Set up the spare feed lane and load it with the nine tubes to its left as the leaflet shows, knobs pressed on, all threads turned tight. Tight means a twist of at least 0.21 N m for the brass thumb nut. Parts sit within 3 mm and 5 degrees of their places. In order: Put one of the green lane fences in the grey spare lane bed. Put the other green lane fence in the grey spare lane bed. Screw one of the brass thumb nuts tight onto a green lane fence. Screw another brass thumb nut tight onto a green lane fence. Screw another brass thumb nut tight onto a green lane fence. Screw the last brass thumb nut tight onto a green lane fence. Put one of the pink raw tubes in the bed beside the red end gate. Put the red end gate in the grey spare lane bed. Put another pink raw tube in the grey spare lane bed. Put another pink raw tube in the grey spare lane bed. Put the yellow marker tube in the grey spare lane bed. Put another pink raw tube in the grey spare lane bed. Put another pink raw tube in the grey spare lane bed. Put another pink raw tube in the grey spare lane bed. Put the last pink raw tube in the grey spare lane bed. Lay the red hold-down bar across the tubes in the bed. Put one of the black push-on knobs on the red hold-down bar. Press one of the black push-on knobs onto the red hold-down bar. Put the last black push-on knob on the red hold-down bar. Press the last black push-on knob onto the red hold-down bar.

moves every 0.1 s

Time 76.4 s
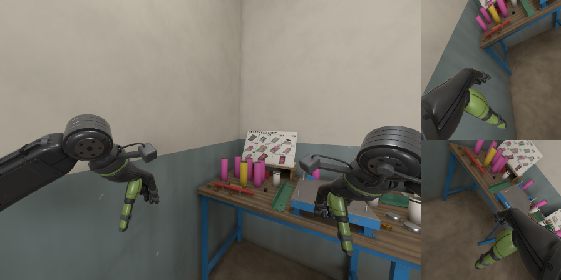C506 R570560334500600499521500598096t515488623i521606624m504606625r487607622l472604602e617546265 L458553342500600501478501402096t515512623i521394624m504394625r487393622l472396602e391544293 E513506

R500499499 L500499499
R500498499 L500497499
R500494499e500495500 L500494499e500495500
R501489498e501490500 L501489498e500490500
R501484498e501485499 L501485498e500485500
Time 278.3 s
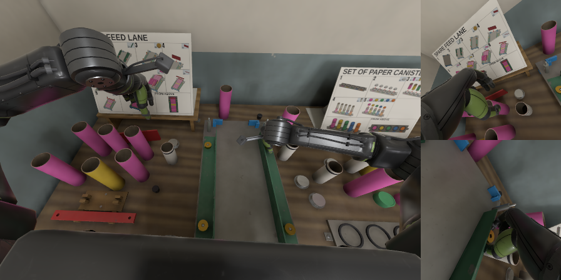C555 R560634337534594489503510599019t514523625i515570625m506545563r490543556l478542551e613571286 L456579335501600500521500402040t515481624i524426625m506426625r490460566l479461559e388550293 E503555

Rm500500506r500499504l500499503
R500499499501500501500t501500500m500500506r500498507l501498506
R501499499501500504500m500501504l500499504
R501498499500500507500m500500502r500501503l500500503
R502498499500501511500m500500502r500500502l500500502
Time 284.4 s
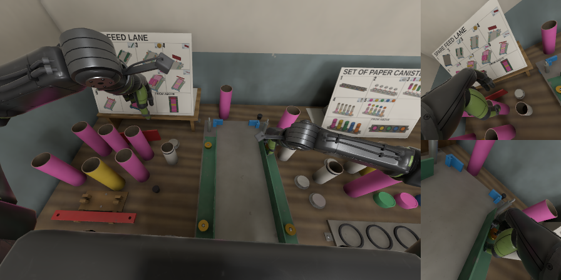C555 R558634333499600491502509600017t515526624i516573626m506543575r490540566l479539560e623569272 L456579334501600500521500402040t515481624i524426625m506426625r490460566l479461559e388550292 E503555

R514503523i499494499
R494501519i499496499
R479499506i500499500
R480497489t504510499e495502507
R491496477t505512499e504497495
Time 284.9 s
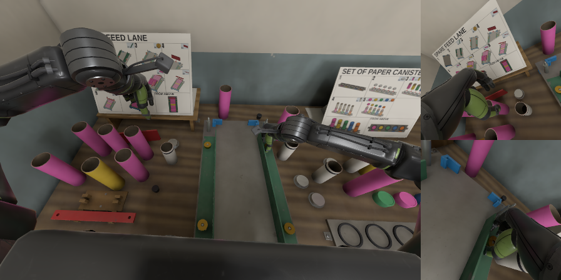C555 R556635338499600491503509600020t514521625i515570625m506543575r490540566l479539560e620571276 L456579335501600500521500402040t515481624i524426625m506426625r490460566l479461559e388550293 E503555

R507497479t502504500
R517499492t500499500
R519501511t499498500
R514502523i499494499
R494501519i499496499
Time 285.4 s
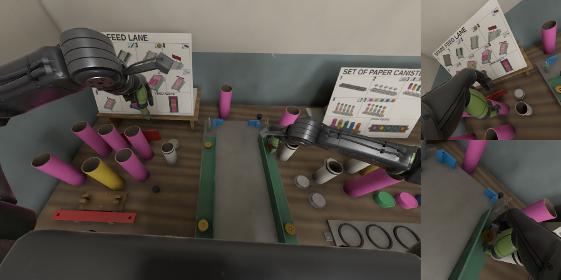C555 R562635338500600490503510599021t515521625i515570626m506543575r490540566l479539560e623569273 L456579335501600500521500402040t515481624i524426625m506426625r490460566l479461559e388550293 E503555

R479499506i499499500
R480498489t503510499
R491497477t505512499
R507497479t502504500
R517498493t500500501
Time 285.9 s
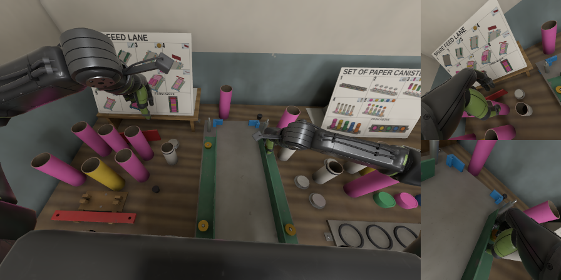C555 R556635334500600491503509600016t515525624i515570626m506543575r490540566l479539560e623570273 L456579335501600500521499402040t515481624i524426625m506426625r490460566l479461559e388550292 E503555

R520501511t499498500i500498499
R514502522i500494499e497496507
R494500519t500499500i500496499e490500517
R479499507t500503500i500499500
R479497489t503509499
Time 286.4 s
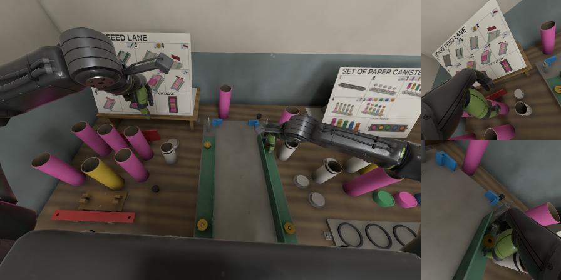C554 R558635340500600490503510599026t511515625i515569625m506543575r490540566l479539560e620570277 L455579335501600500521500402040t515481624i524426625m506426625r490460566l479461559e387550293 E503555

R491496477t505512499
R507497480t502504500
R517499492t500500501
R519501511t499498500
R517503523i499494499
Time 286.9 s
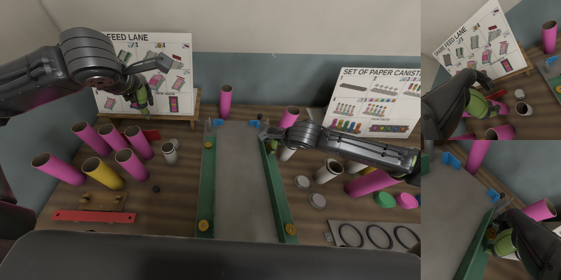C555 R561635336500600491503509600018t515524625i515573626m506543575r490540566l479539560e624569272 L456579334501600500521500402040t515481624i524426625m506426625r490460566l479461559e388550293 E503555

R508501518
Ri500499500
Rt501508499
Rt502509499
Rt502510499
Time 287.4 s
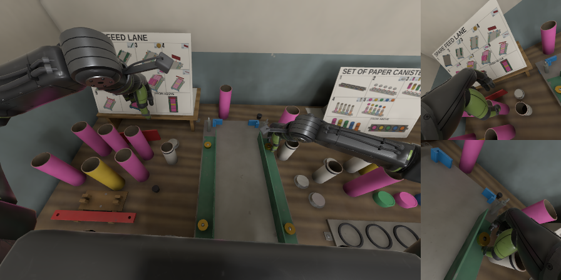C554 R563635340500600490503510599024t513518625i515570625m506543575r490540566l479539560e623569273 L456579335501600500521500402040t515481624i524426625m506426625r490460566l479461559e388550293 E503555

R490499502t503511499
R477499502t503512499e489503516
R475497493t506514499
R483496480t511517499
R500496478t506514498
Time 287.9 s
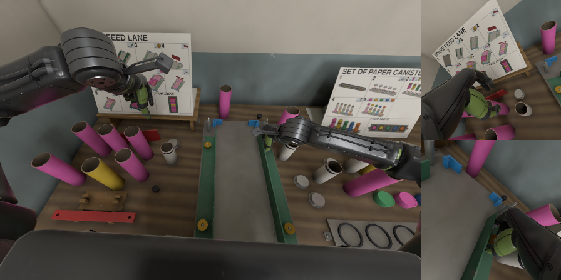C555 R556635338499600491502509600016t515525624i515570625m506543575r490540566l479539560e620570276 L456579335501600500521500402040t515481624i524426625m506426625r490460566l479461559e388550293 E503555

R514497487t500499500
R518500504t498493501
R518502520t497492501
R503501521i499495499
R483500512
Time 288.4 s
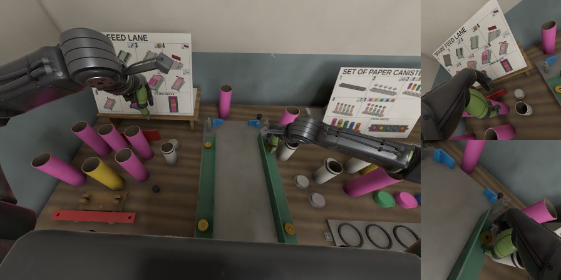C554 R562635339500600490503510599022t515520625i515570625m506543575r490540566l479539560e622569274 L456579335501600500521500402040t515481624i524426625m506426625r490460566l479461559e388550293 E503555

R477498496t501507499i500499500
R485497480t505511499i500501500
R501497477t503508499e508494490
R515498486t501501500e511492486
R518499504i500499500e506495492
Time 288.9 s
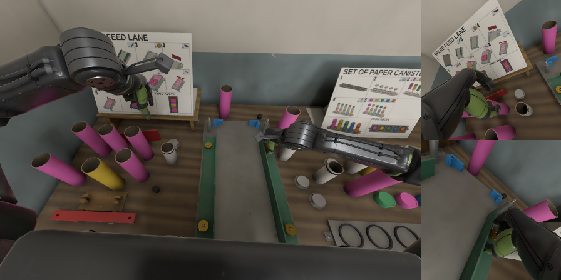C555 R558634333499600491502509600018t515526624i516575626m506543575r490540566l479539560e623569272 L456579334501600500521500402040t515481624i524426625m506426625r490460566l479461559e388550292 E503555

R518502520
R502501522i500493499
R482500512i500498500
R477498496
R485497480t505512499
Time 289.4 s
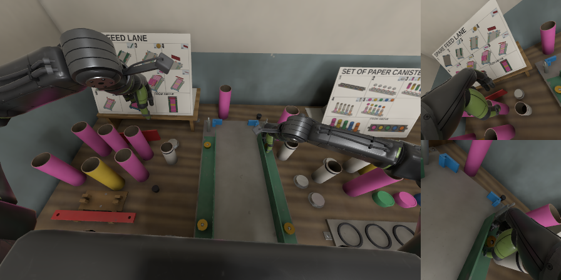C554 R556635339499600490503510600022t514519625i515570625m506543575r490540566l479539560e620571277 L455579335501600500521500402040t515481624i524426625m506426625r490460566l479461559e388550293 E503555

R501497477
R515498486t500501500
R519500504
R518502520
R502501521t500499500i500494499e492499514
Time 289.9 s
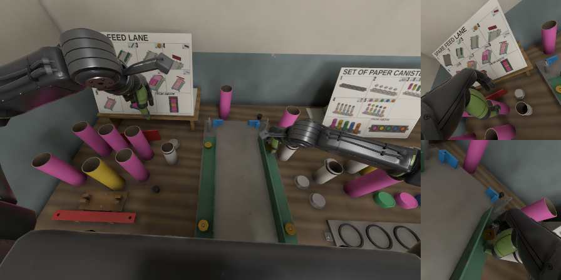C555 R561635336500600491503509600018t515525624i515572626m506543575r490540566l479539560e623570272 L456579334501600500521500402040t515481624i524426625m506426625r490460566l479461559e388550293 E503555

R482500512i500498500
R478498496i499500500
R485496480t505511499i500501500
R501497477
R515498487t500501500
